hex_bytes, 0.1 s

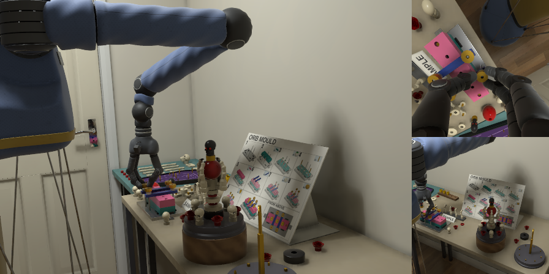R -244 400 1573, -3 100 1, -97 -4 26, 12, tips 0 -18 176, 15 17 178, -15 17 178. Base. Camera 505, -1 15 99, 100 5 0

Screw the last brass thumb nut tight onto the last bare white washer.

8008008007E87E9A29FFF800800800800800800800800800800800800
